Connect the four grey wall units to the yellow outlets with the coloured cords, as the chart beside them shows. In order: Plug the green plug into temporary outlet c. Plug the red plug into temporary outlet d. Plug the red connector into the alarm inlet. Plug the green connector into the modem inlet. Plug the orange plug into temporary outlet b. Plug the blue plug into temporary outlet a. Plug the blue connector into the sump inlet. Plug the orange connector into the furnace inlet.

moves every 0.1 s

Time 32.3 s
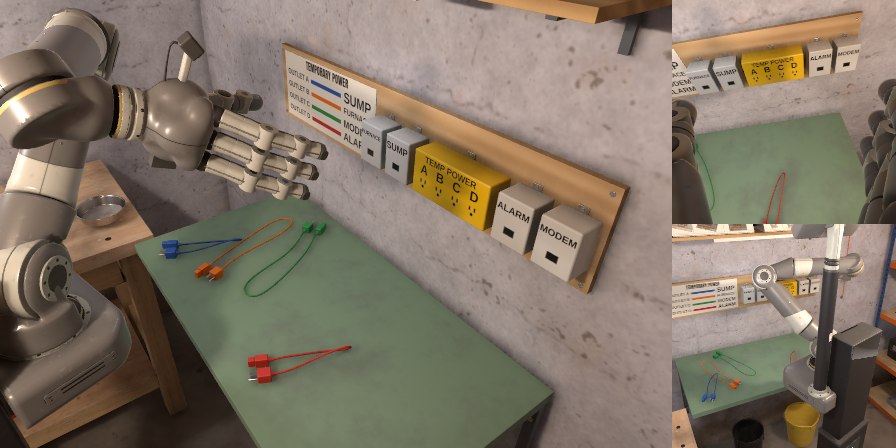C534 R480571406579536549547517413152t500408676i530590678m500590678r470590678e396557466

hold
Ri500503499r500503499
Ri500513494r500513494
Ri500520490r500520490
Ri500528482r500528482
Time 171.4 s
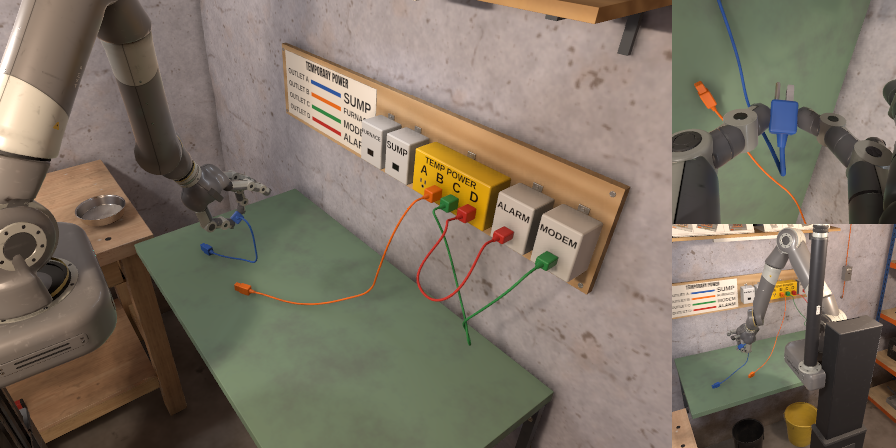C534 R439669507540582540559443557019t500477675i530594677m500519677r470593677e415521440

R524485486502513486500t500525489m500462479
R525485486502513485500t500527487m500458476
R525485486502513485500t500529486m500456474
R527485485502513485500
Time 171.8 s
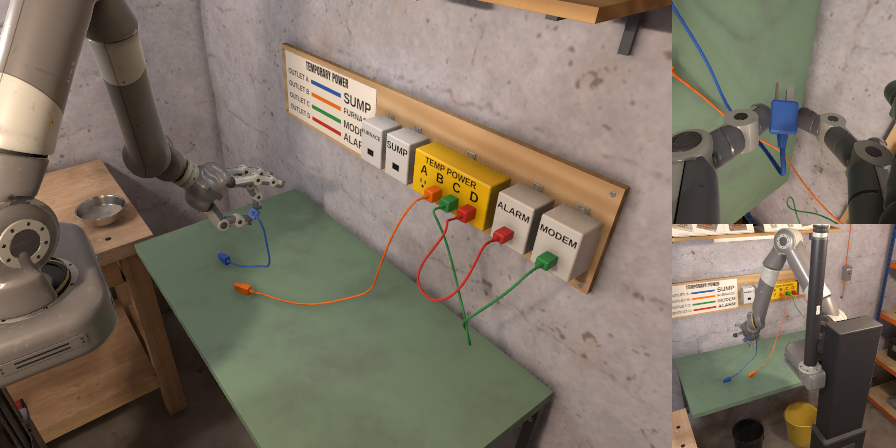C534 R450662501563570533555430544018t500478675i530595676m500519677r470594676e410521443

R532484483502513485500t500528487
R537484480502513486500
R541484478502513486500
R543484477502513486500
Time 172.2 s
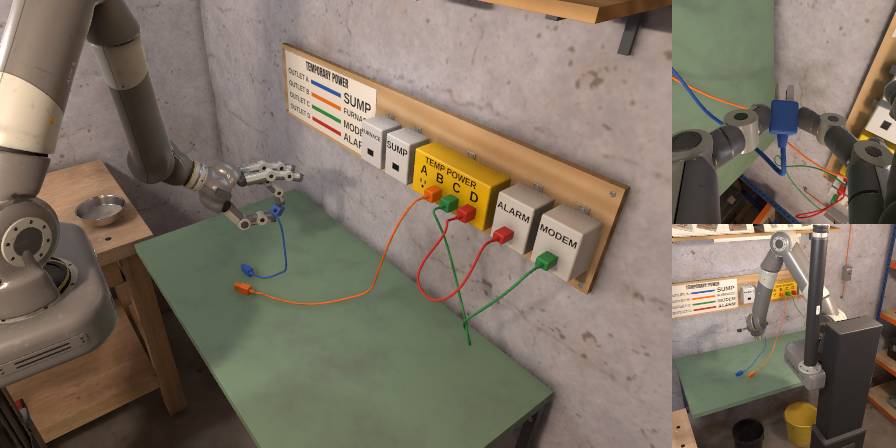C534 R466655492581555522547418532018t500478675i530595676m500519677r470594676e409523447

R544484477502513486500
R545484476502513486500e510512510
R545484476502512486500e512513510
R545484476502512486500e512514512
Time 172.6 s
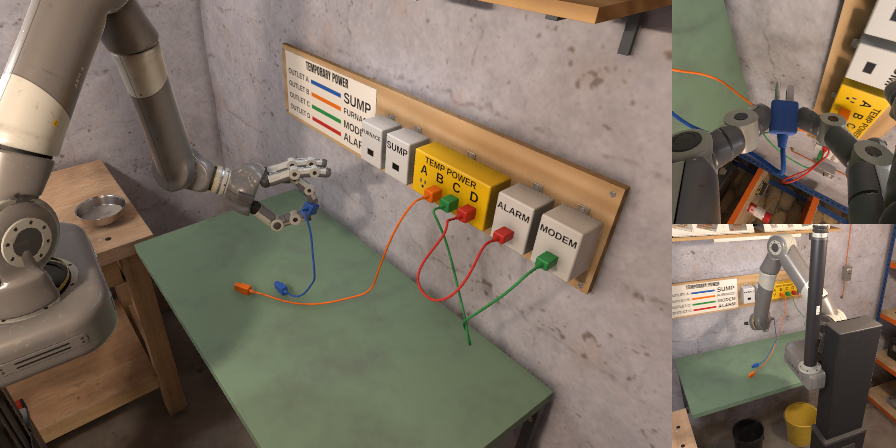C534 R486647482593537507535409521018t500478675i530595676m500519677r470594676e413527450

R544484477502512486500e511515513
R544484477502512486500e512517512
R545484477502512486500
R547484479502512487500
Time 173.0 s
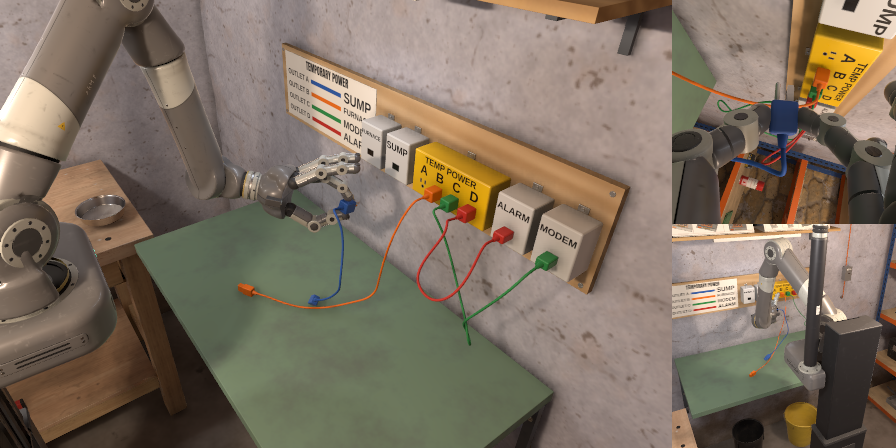C534 R506640472598517490519403513018t500478675i530595676m500519677r470594676e418534455

R547485484502511488500
R544487495501508491500
R540488505500505494500
R531491510
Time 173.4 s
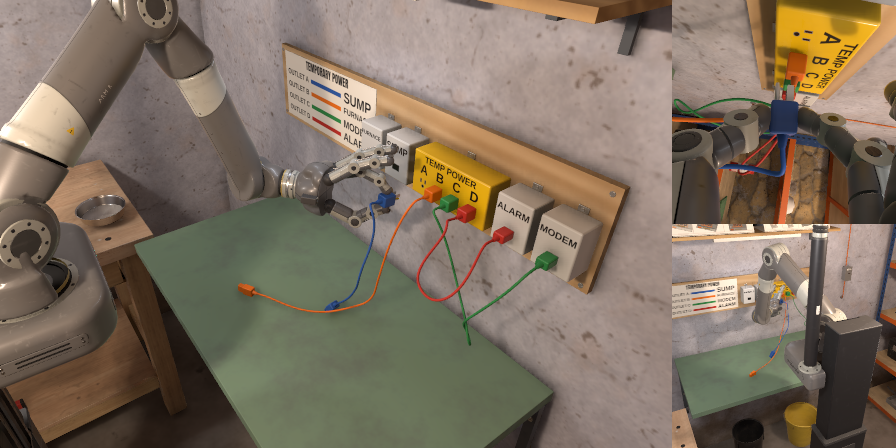C534 R526634468597504477507401509018t500478675i530595676m500519677r470594676e425541458

R522495512
R511498508
R503499503
Rt500526488i500499500m500458476
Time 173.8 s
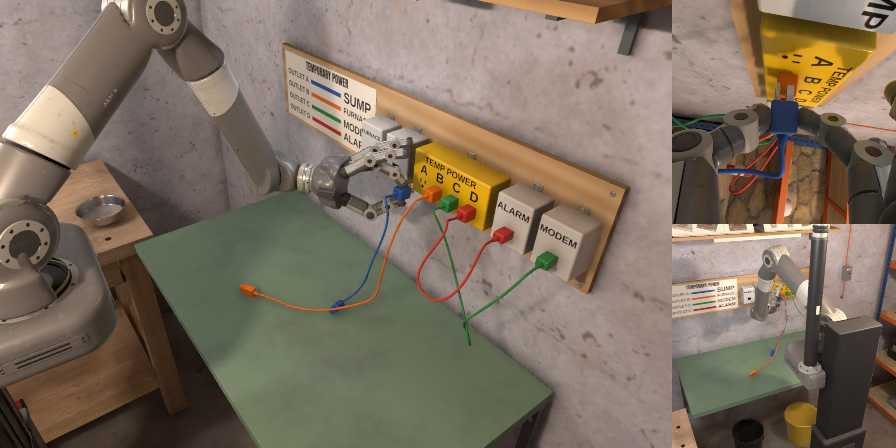C534 R532632472597504477506401509018t500478675i530595676m500519677r470594676e427543458

Rt500521492i500497501m500465482r500497501
Rt500516494i500494502m500472487r500494503
Rt500512496i500496502m500478491r500496502
Ri500500501r500500501
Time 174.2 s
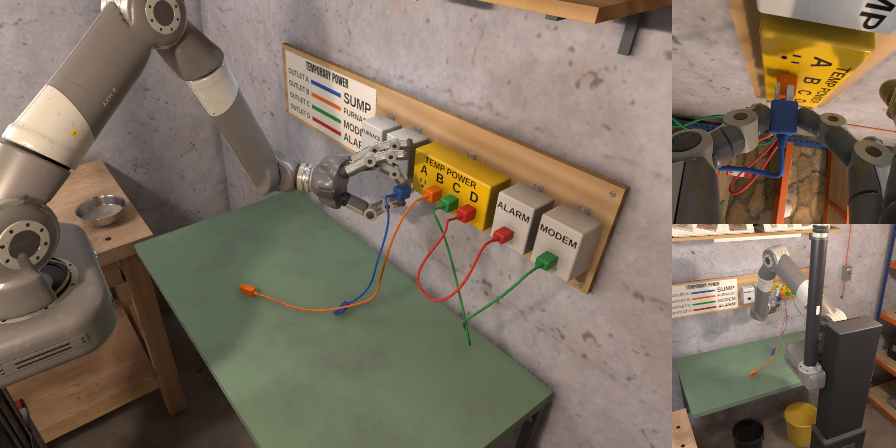C534 R532632472597504477506401509019t500477675i530590678m500519677r470590678e427543458

Ri500503499r500503499
hold
hold
Ri500502499r500502499
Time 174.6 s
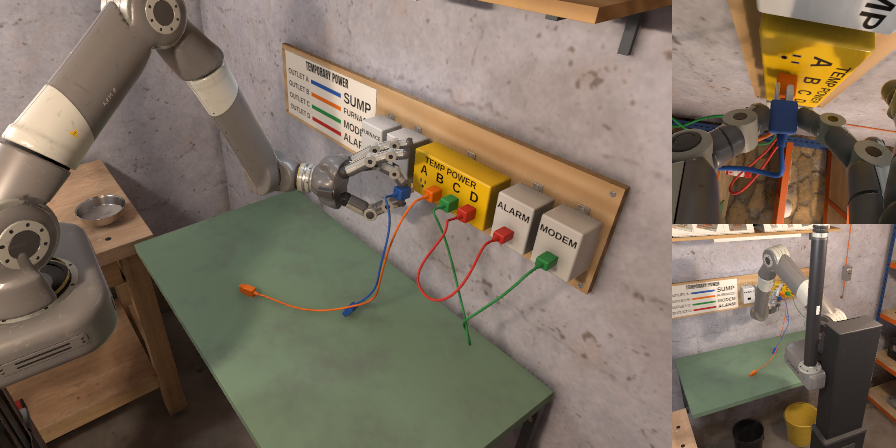C534 R532632472597504477506401509019t500477676i530593677m500519677r470593677e427543458

R501500501501501499500e503501499
R502500502
R504500503501501499500
R504500504502501498500
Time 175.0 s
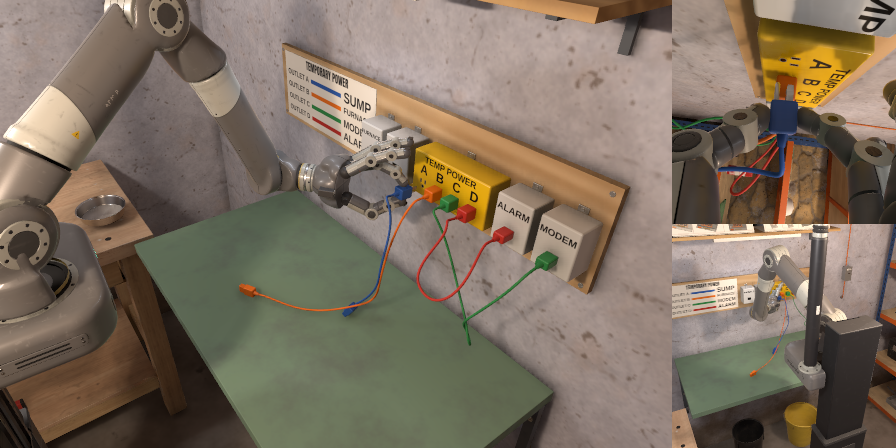C534 R533632473597503476505400508019t500477676i530594677m500519677r470594677e428544458

R504500505502501498500
R504500505501501498500
R504500504501501498500
R504500503502501498500
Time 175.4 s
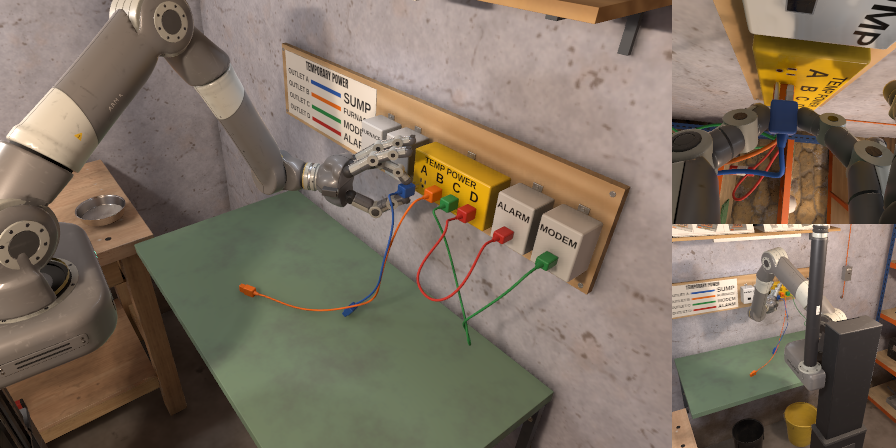C534 R534632475597501475502400505019t500477676i530594677m500519677r470594677e429547460

R504500503
R504500503501501499500
R505500503
R505500503500500500500
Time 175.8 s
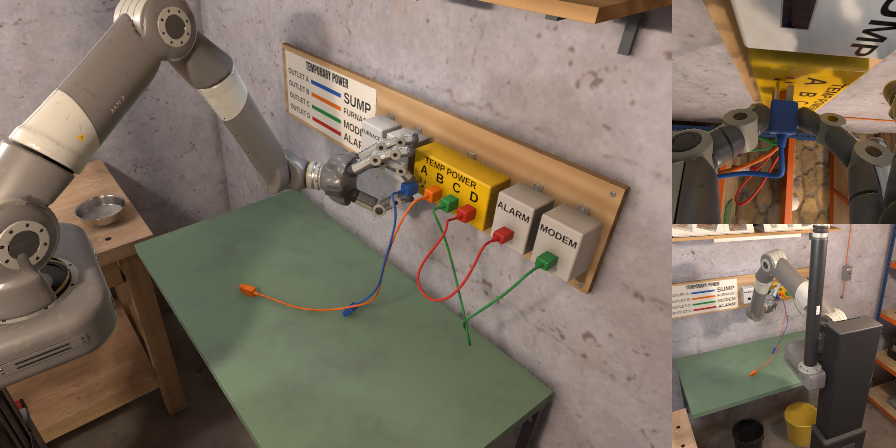C534 R536632476596499473500400503019t500477676i530594677m500519677r470594677e429549461

R504500502
R504499503
R505499503
R505499502t500514495m500476489
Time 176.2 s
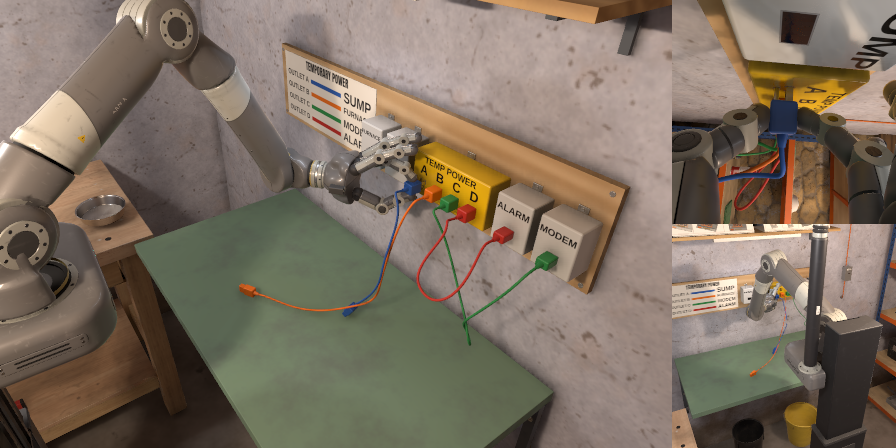C534 R538632477596500473501400503019t500477676i530594677m500519677r470594677e430549461

R506499502t500518493m500472486
R506499503t500521492m500467484
R507499503t500524490m500464481
R508498503t500527488m500460478
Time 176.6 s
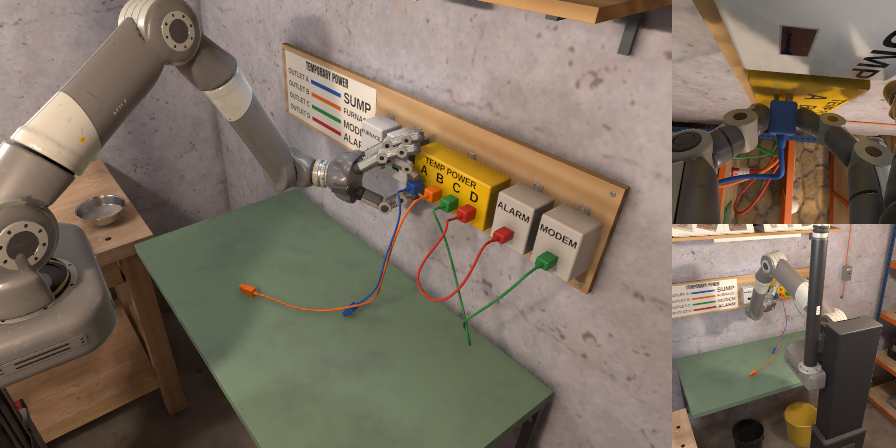C534 R539632478596500473501400504018t500477675i530594677m500519677r470594677e431550461

R508498503t500529486m500457474
R509498504t500529487
R510498505
R511498505m500457475
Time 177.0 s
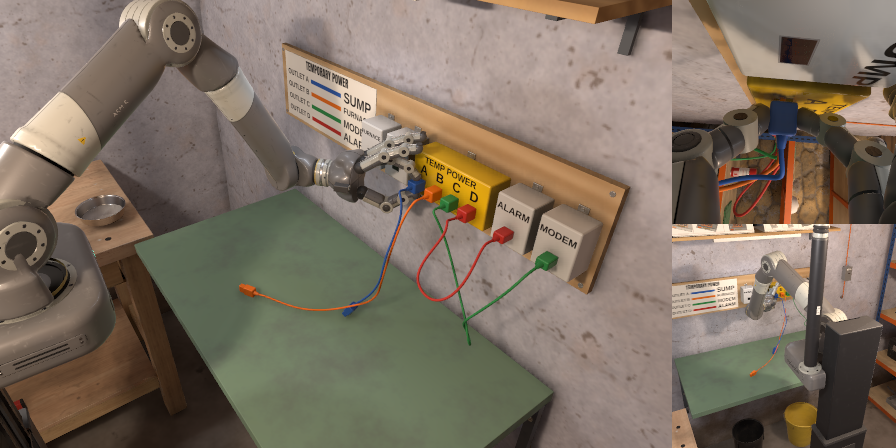C534 R540632479596500473501400504018t500478675i530594677m500518677r470594677e431551461

R512498505t500530486m500458476
R512498505
R502501501500500500500
hold
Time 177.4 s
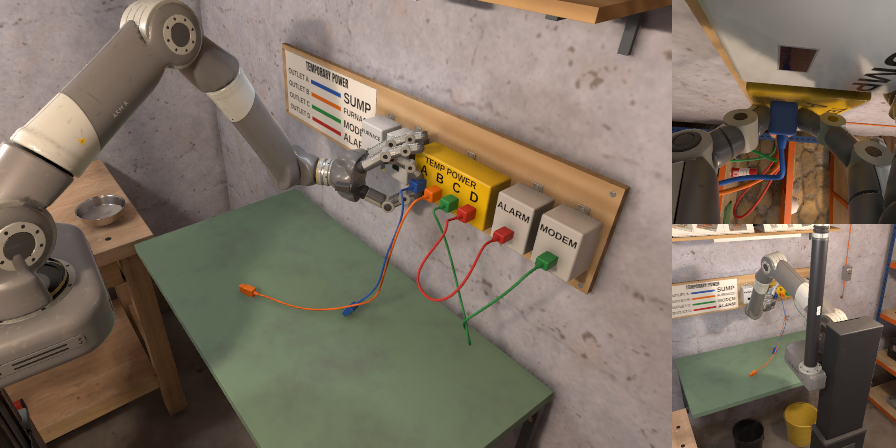C534 R541632479596500473501400504018t500478675i530594677m500519677r470594677e432551461

hold
hold
hold
hold
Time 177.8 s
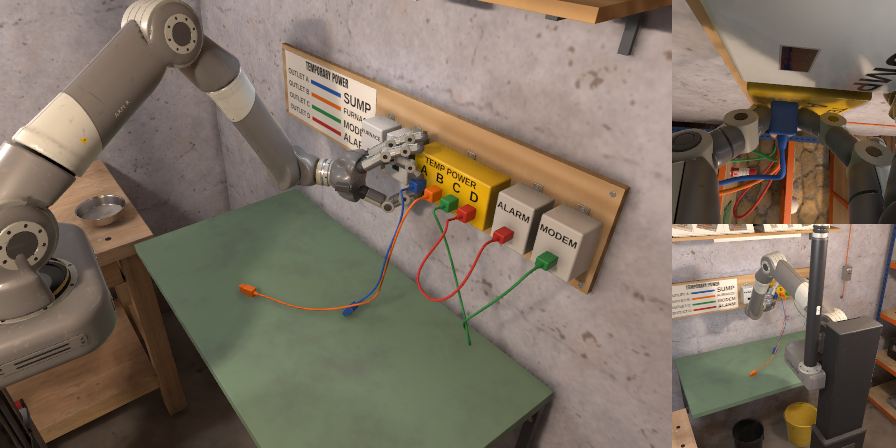C534 R541632479596500473501400504018t500478675i530594677m500519677r470594677e432551461

R500500499
R498500498
Rt500527487m500460478
Rt500522491i500499500m500467484r500499500
Rt500525489m500463481
Rt500528487i500501500m500459477r500501500
Rt500529486i500501500m500457475
hold
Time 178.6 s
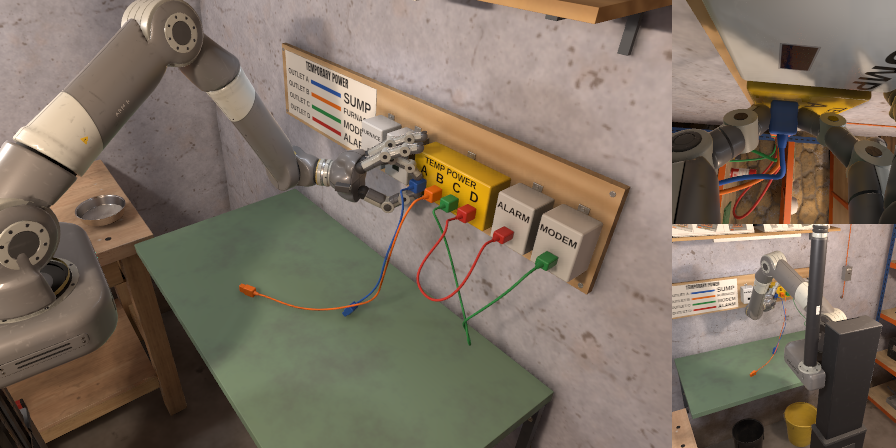C534 R541632479596500473501400504018t500478675i530594676m500519677r470595677e431551461

Rt500522490m500466483
R499500499500500500500t500508497m500488496
R500500499500499500500t500499500m500501500r500499500
Rt500498500m500502500
R500500500t500497500m500503500
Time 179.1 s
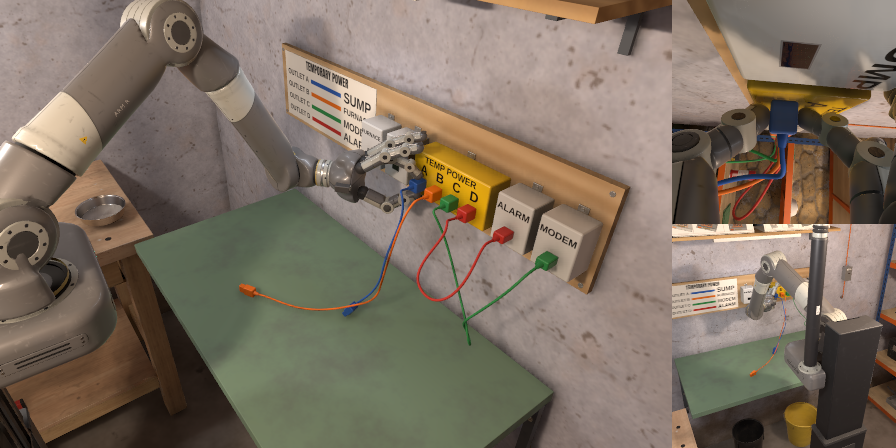C534 R541632479597500474501400504023t500475675i530594677m500522677r470594677e431551461

R495499500t500496500m500503500
R488499501t500488500i500515492m500512500r500515492
R478500502t500490500i500520489r500520489
R468502504499501501500i500523485r500523486
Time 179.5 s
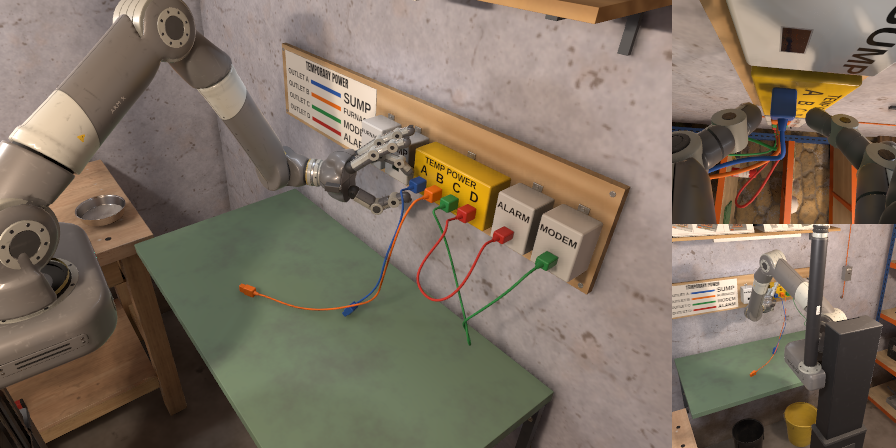C534 R534632480597500474501400504042t500466676i530609669m500532677r470608669e428549462

R459505506497501504500i500516489r500517488
R454508508495500508500i500511491r500512491
R460513508492500511500i500507494r500507494
R470517508490500513500m500500501r500504497
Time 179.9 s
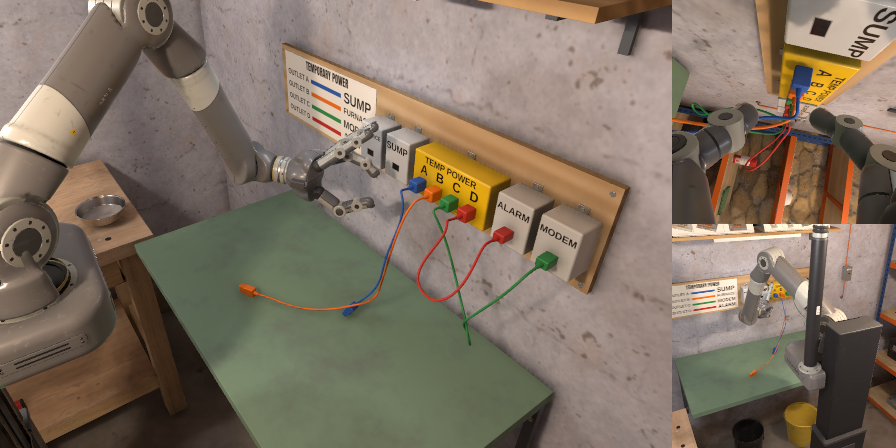C534 R516637483596510474514402514046t500464675i530623658m500534677r470623658e420544463

R476519508489500515500r500501499
R478519507490500516500r500504497e503493493
R478518507490499515500i500501499r500503497e505495493
R478518508490499515500
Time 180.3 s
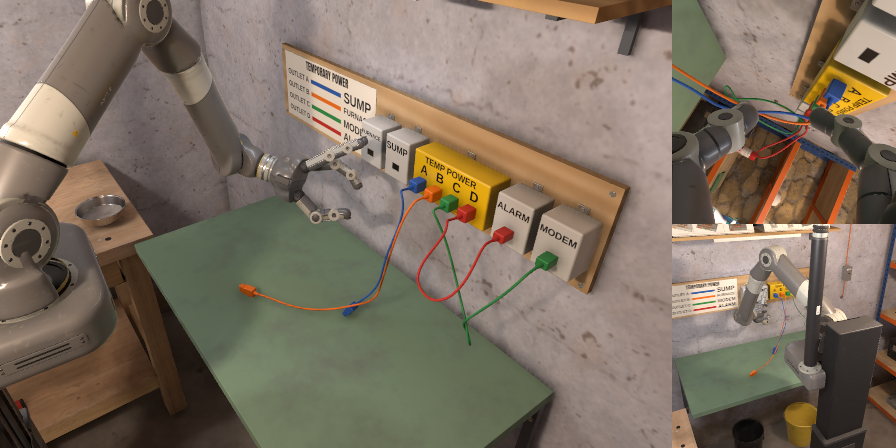C534 R506646486592527472535411530046t500464675i530624657m500534678r470624657e421542461

R478518508490499515500i500501500
R478518509490499515500
R479518508490499515500
R482518506490498515500
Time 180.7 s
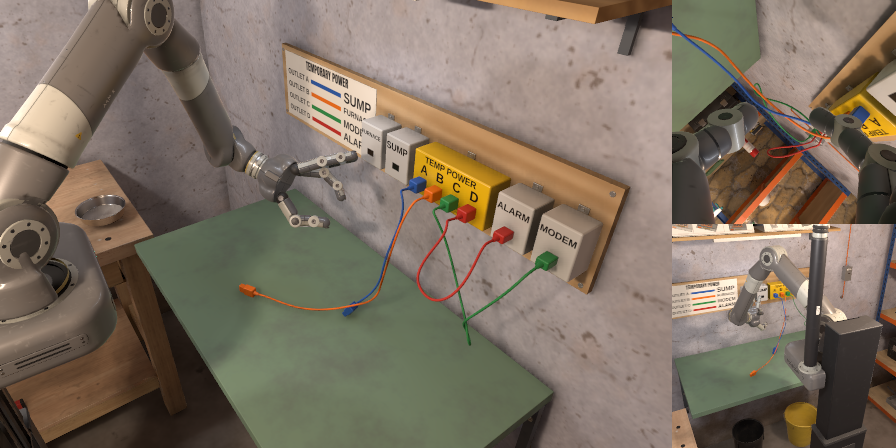C534 R496654490585542468552427544046t500464675i530625657m500534678r470625656e422542460

R487518502491496516500
R492518499493495516500
R499517494495493515500
R504516492497491515500
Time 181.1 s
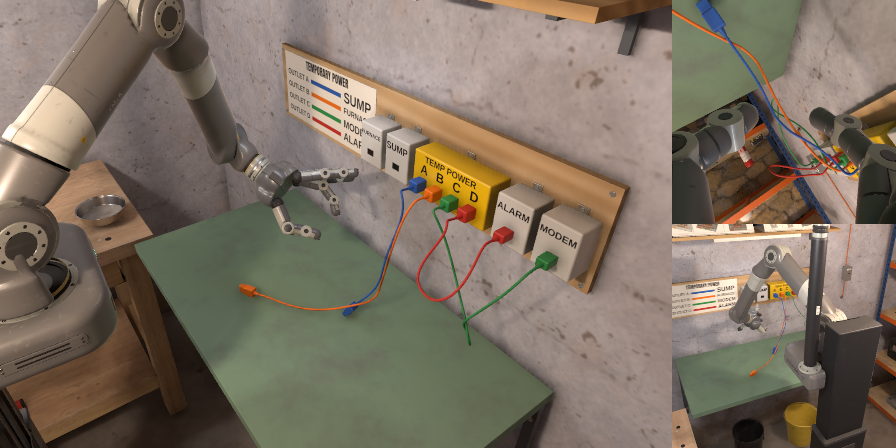C534 R493662489576557470562446556046t500464675i530625657m500534678r470625656e427541456

R507515490498490515500
R507515490498490515500
R507515490497489515500
R508515490498489515500
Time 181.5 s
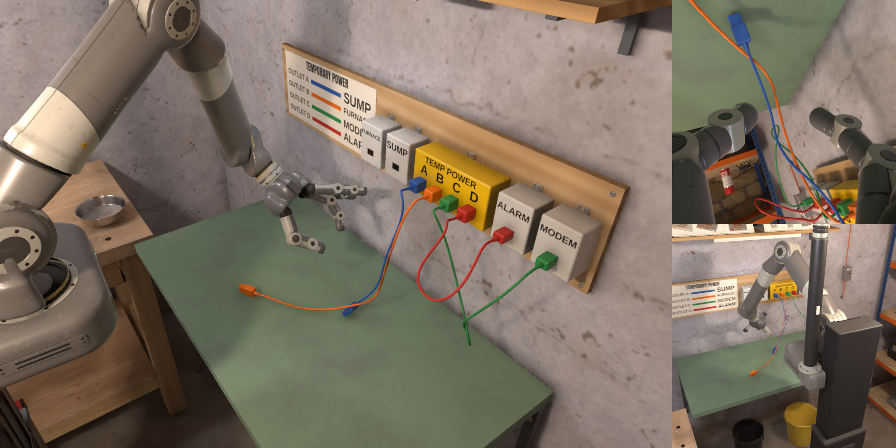C534 R496670485566572479563463569046t500464675i530625657m500534678r470625656e436538447

R508515490498490515500
R508515490498490515500
R508516490498490515500
R508516490497490515500
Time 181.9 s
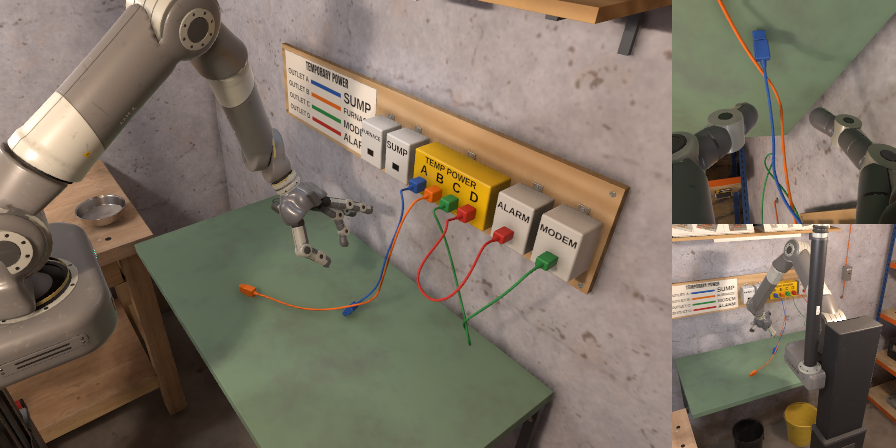C534 R499677481551584484557480579046t500464675i530625657m500534678r470625656e445539436

R508516490497490515500
R508518491498490515500
R510524491499491513500
R511529491499493510500
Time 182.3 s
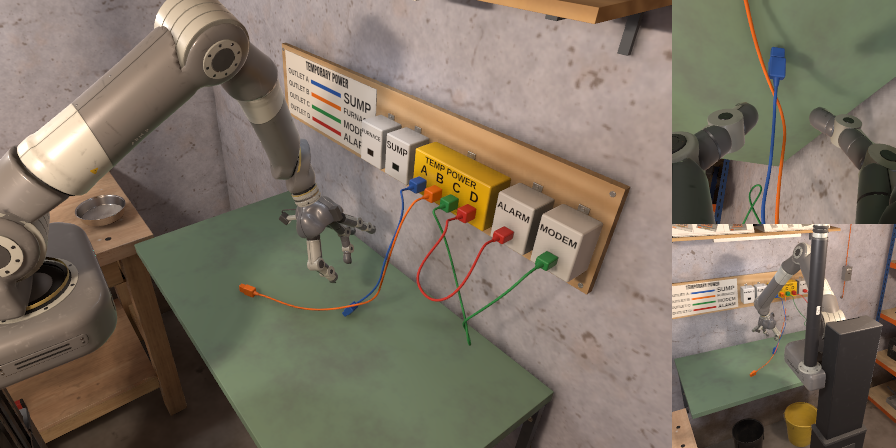C534 R503686477535593487548494588046t500464675i530625657m500534678r470625656e456545427

R509527493499496506500
R506521497
R503511498
R501503499
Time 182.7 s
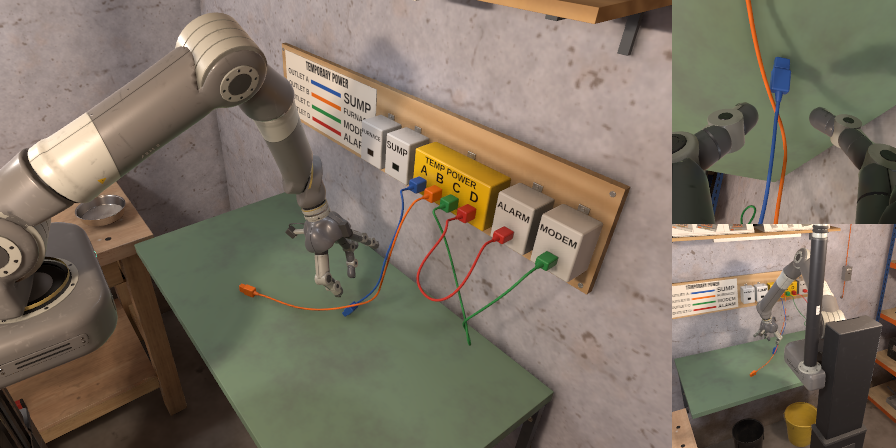C534 R505694475532594487546497589046t500464675i530625657m500534678r470625656e462552426

hold
hold
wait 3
R500499501
hold
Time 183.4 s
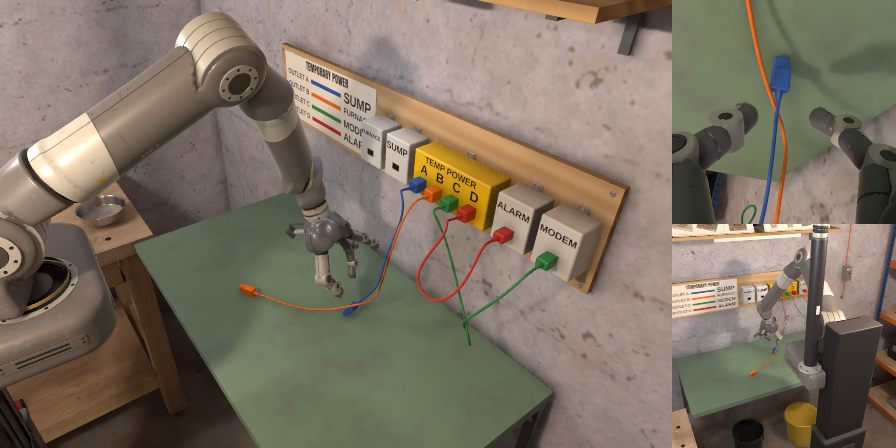C534 R505694475532594487546496589046t500464675i530625657m500534678r470625656e461552426

hold
hold
R500507504500503502500
R499514509500506504500
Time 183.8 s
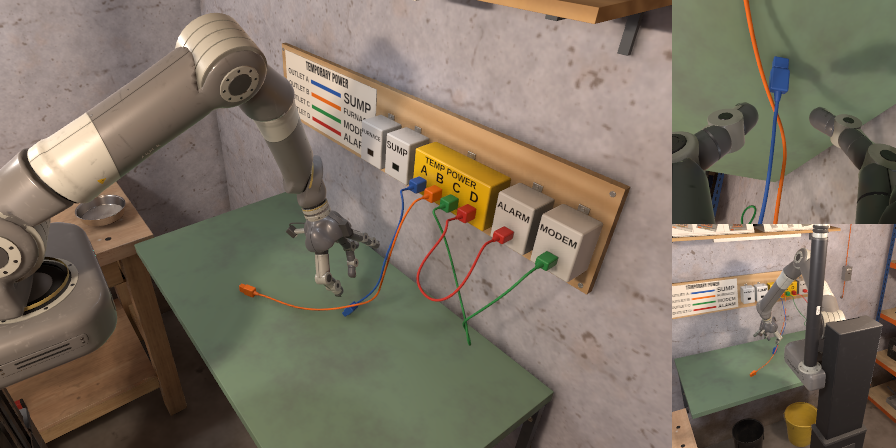C534 R505695476531594487548497588046t500464675i530625657m500534678r470625656e462553427

R499519513500508506500
R498521515500509507500
R498523514500509507500
R499523513501508505500
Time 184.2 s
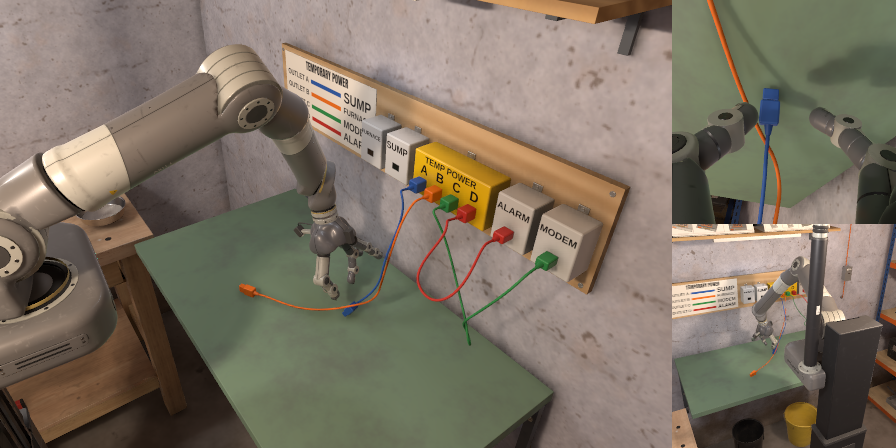C534 R504704482519597483559503581046t500464675i530625657m500534678r470625656e466566430

R499524508501505503500
R499523503500502502500
R500519499
R500514498
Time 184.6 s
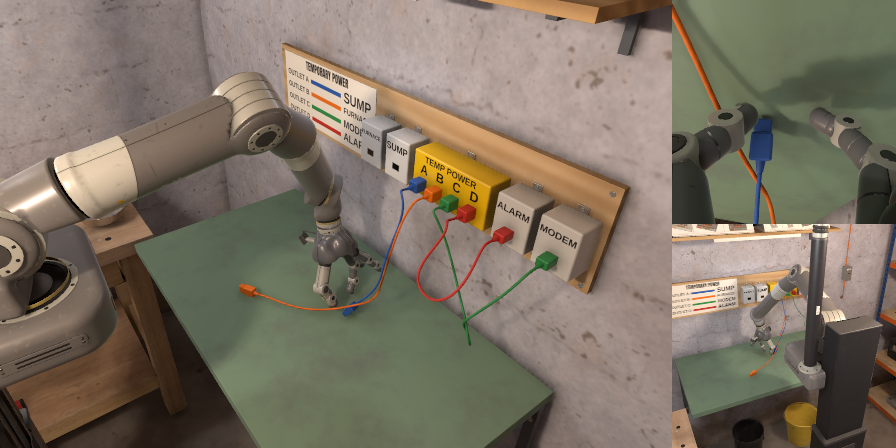C534 R504714484515597482563505578046t500464675i530625657m500534678r470625656e469575433

R500507494
R501501490
R502498486
R504497485
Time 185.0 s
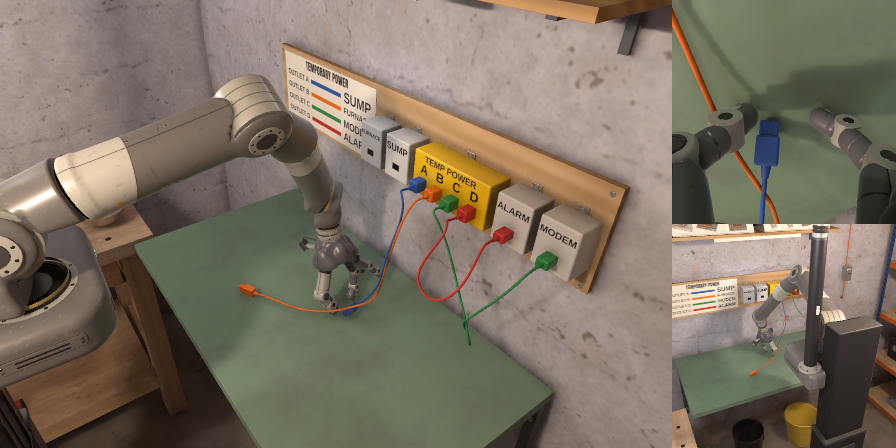C534 R504715480515597482563505578046t500464675i530625657m500534678r470625656e469575431

R506496487
R507495489
R509495490
R510495492
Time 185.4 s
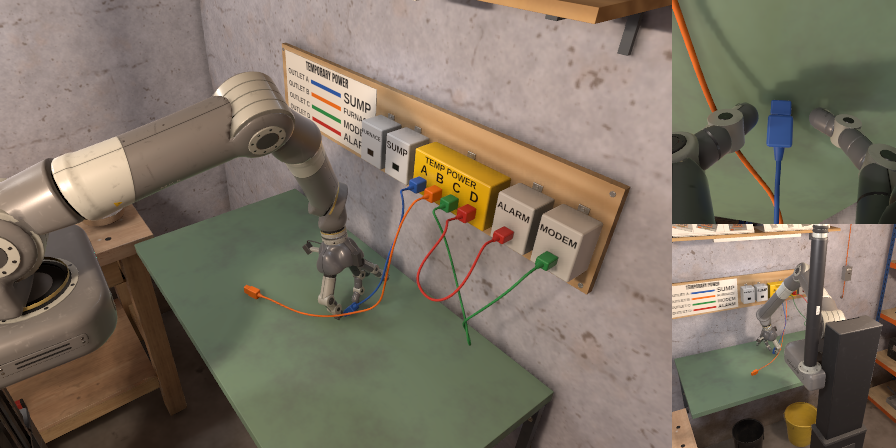C534 R507713475515597482563504578046t500464675i530625657m500534678r470625656e471573427

R509495494
R507496495
hold
hold
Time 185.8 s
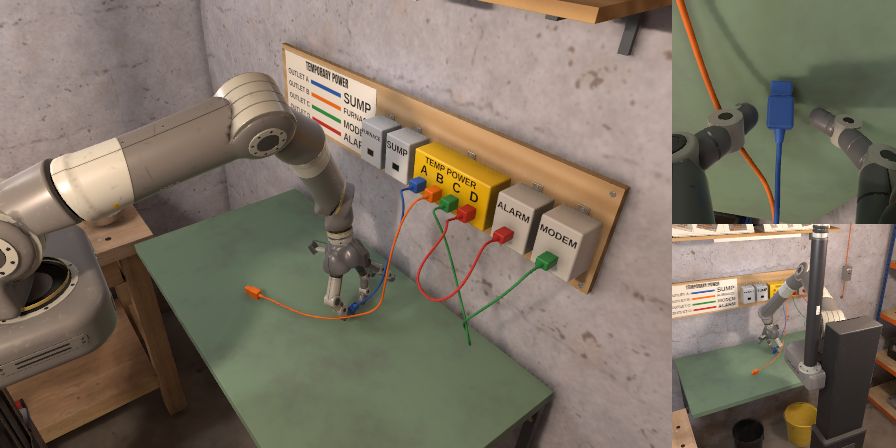C534 R510712473515597482563504578046t500464675i530625657m500534678r470625656e471572425

hold
R500500498t500504501m500494500
R500501497
Rt500504500
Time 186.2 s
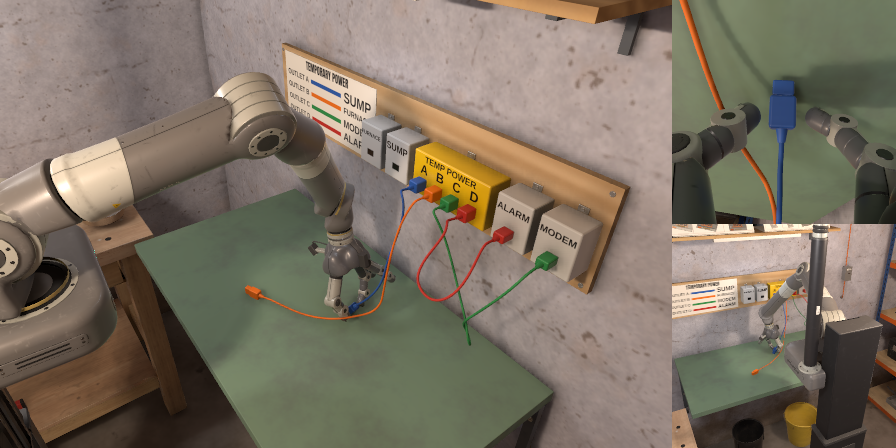C534 R510712472515597482563505578039t500467676i530625657m500529678r470625656e471572424

Rt500505500m500494500
R500499500t500506500m500494500
Rm500494500
Rt500505500m500494500
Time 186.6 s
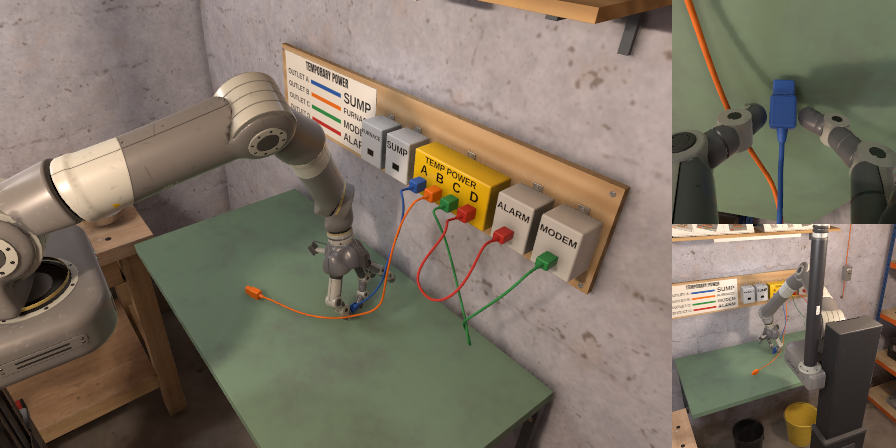C534 R510712472515597482563505578027t500472676i530625657m500523678r470625656e471572424

Rt500505500m500494500
Rt500506500m500494500
Rt500505500m500494500
Rt500512496i500498502m500482493r500497503
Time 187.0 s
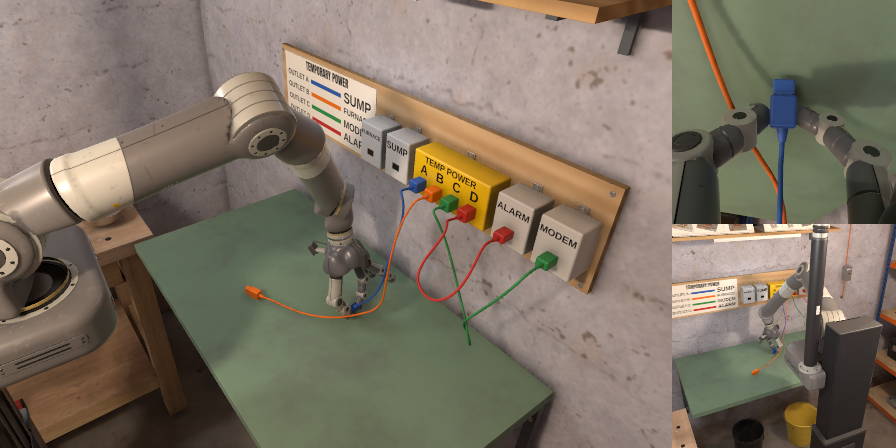C534 R510712472515597482563505578020t500476677i530625657m500520679r470625656e471572424

R500499500t500523490i500495505m500465482r500493506
R500493500t500533484i500492507m500452471
R499485500i500492507r500492506
R499475501t500531485i500492506m500454472r500492506
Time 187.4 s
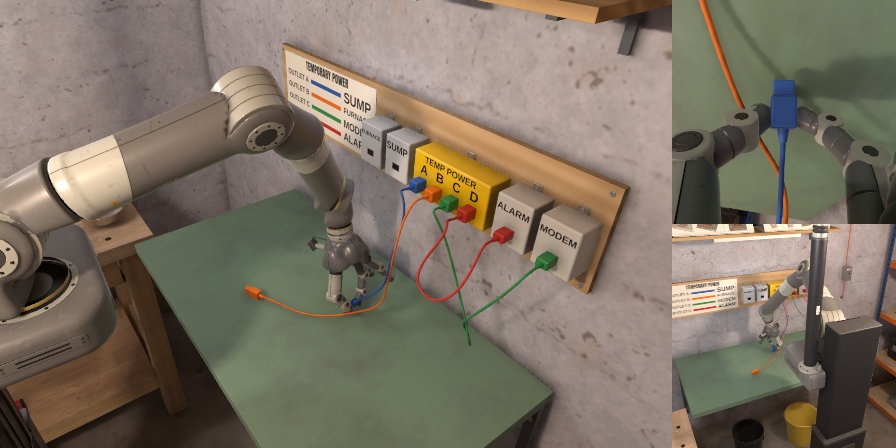C534 R510708472515597482563504578017t500478675i530617664m500518678r470617663e471569423

R497467502501502499500i500491506r500492506
R494460505502506497500i500493505r500492505
R490458507503510495500i500492505r500492505
R487465509505512493500i500492505r500492505
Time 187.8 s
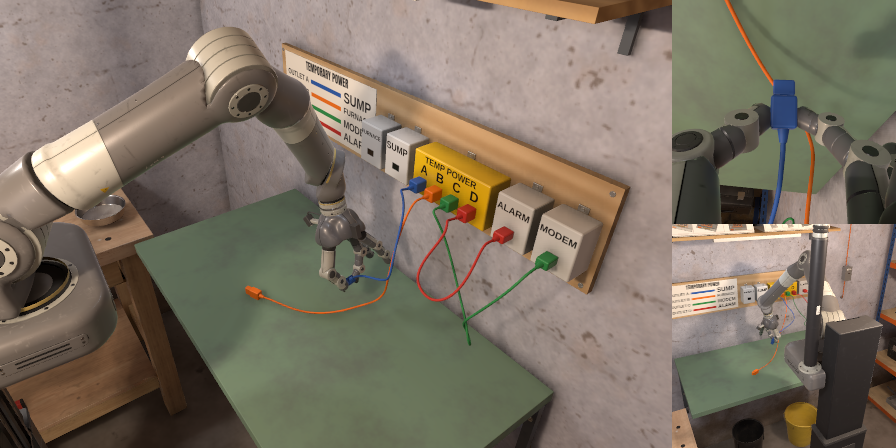C534 R507690475520597485571497571017t500478675i530607670m500518678r470607670e465556421

R485476509505514492500r500492505
R486482508505515492500i500495503r500492505
R486482510505515492500
R486482509505515492500
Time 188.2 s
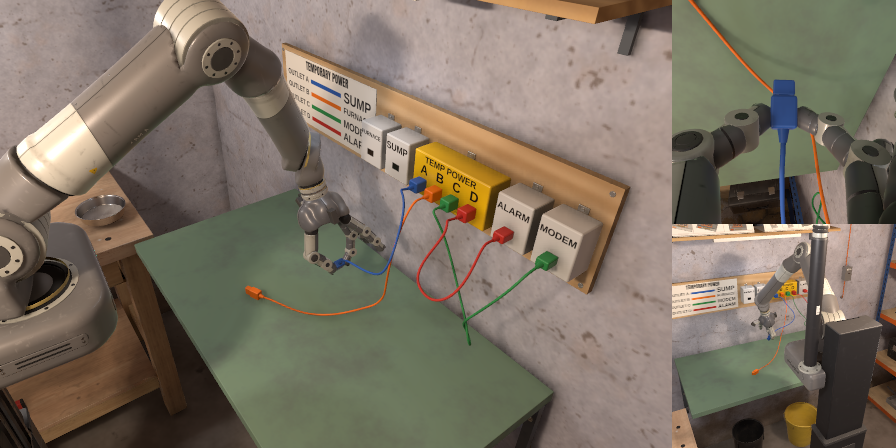C534 R501682479529595487584482552017t500478675i530601674m500518678r470599675e456544426

R485482509505514492500
R485482509505514492500
R487483509505514492500e474483515
R492490506503508495500e483490511
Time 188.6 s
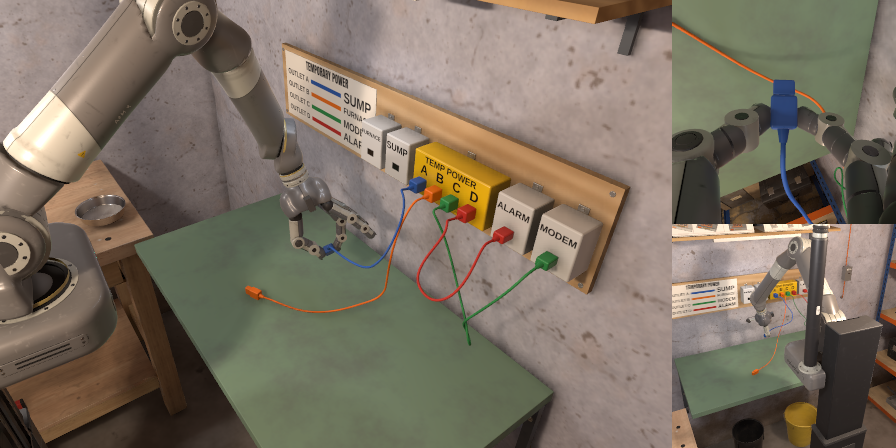C534 R495674483537592488589468532017t500478675i530601674m500518678r470598675e445536432

R497497502
hold
hold
R500500500500500500500
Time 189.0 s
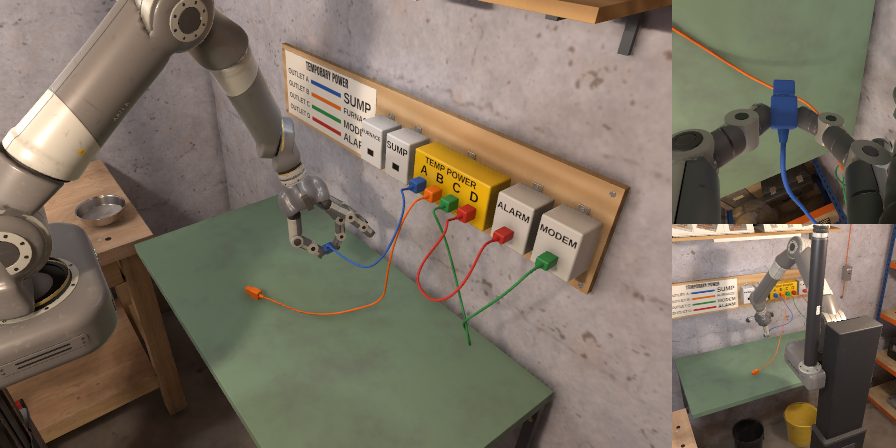C534 R495674483538592488589468531017t500478675i530601674m500518678r470598675e444535433

R498498501501501499500
R494492504503507496500
R489486507504512493500
R485482510505514492500
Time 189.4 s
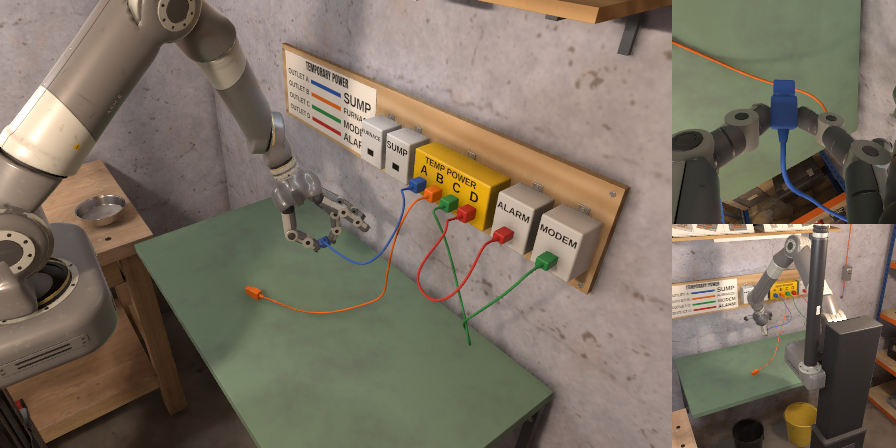C534 R492670485543590488590460518017t500478675i530601674m500518678r470598675e439532435

R485481511506515492500
R486482509505515491500
R487483508505515492500
R490482508507514493500
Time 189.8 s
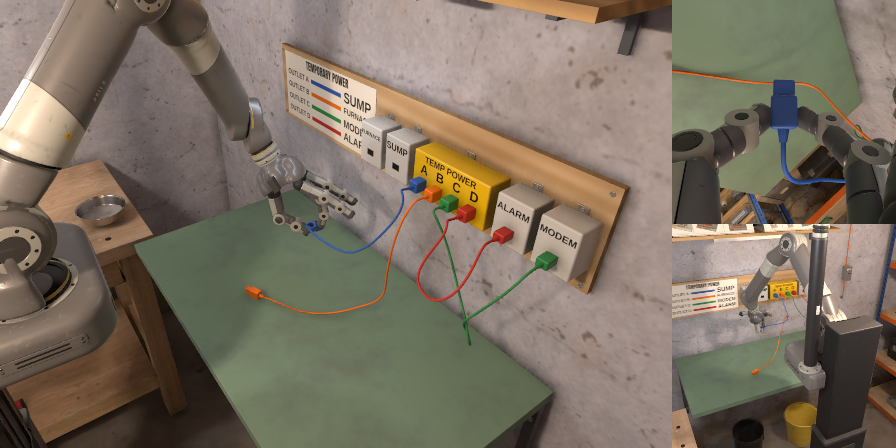C534 R486662489550585485586449493017t500478675i530601674m500518678r470598675e429528439

R496482505509513494500
R503482499512512497500
R509483496514511499500
R514484494515510500500
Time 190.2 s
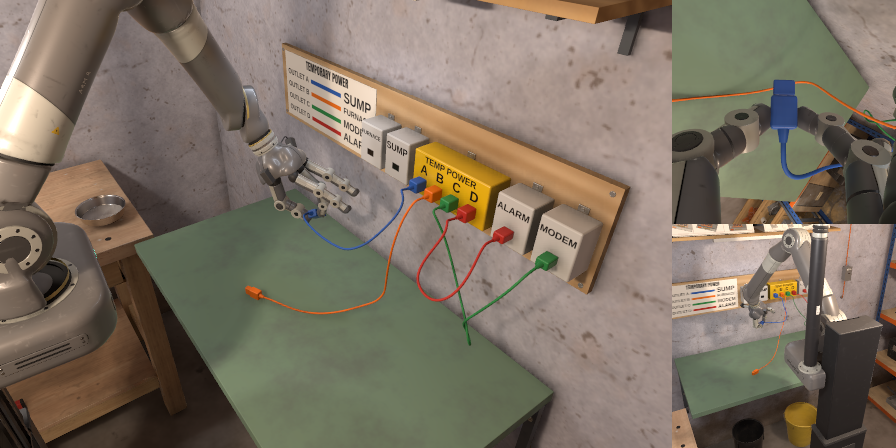C534 R488654489552585492580449468017t500478675i530601674m500518678r470598675e424523436

R516484493515508501500
R516484492516508502500
R516484492516508501500
R516484492516508501500
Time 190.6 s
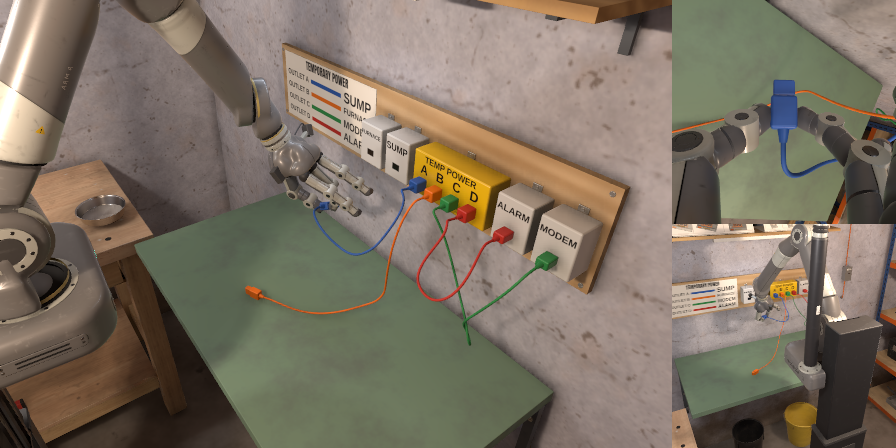C534 R495648486550586506575460447017t500478675i530601674m500518678r470598675e422517426

R515484493516508501500
R515485493516508501500
R516485492516508501500
R516485492516508501500
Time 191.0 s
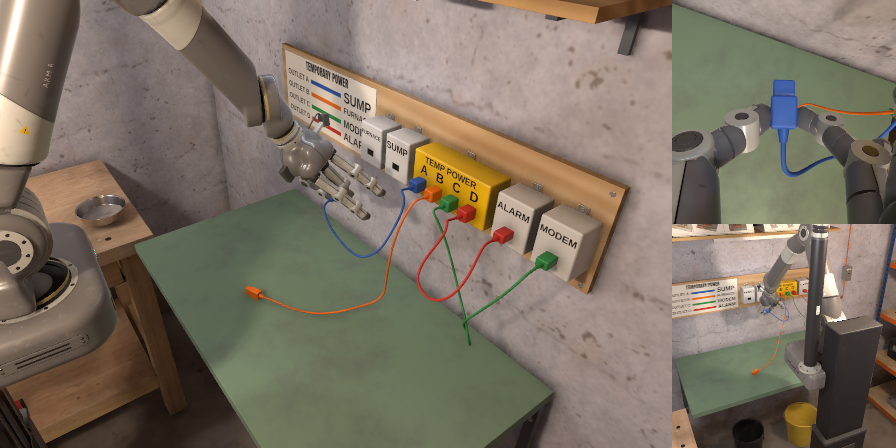C534 R502641483550584521568477431017t500478675i530601674m500518678r470598675e420513418

R516484493516509501500
R518484494516509501500
R521484498515508501500
R527486505512506500500
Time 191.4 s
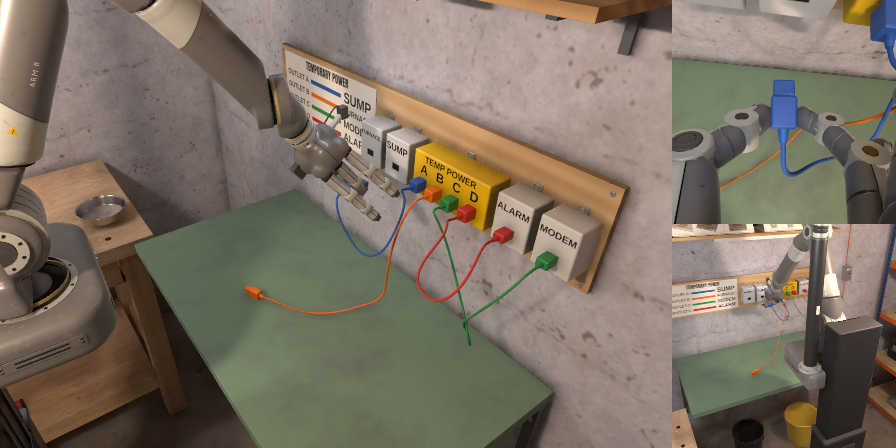C534 R511634482552579533559495419017t500478675i530601674m500518678r470598675e419512414

R531488513508504500500
R528491515504502500500
R521494511
R510497506
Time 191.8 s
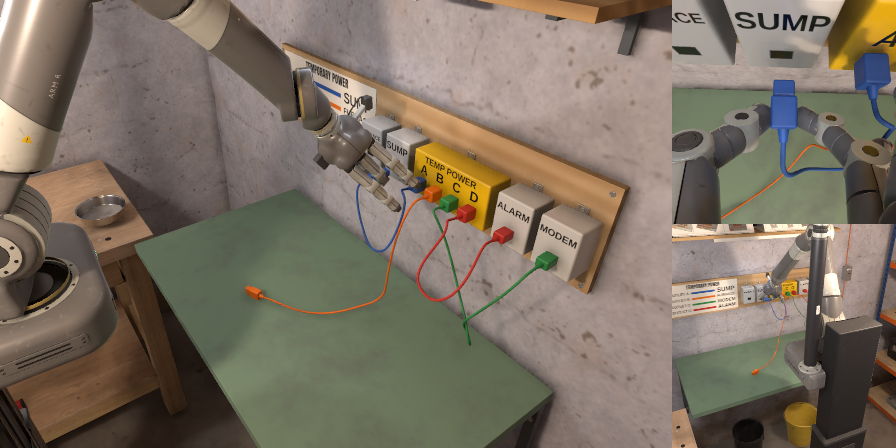C534 R521631488553577536556500417017t500478675i530601674m500518678r470598675e427515411

hold
R499499501
hold
hold
Ri500508495r500509495
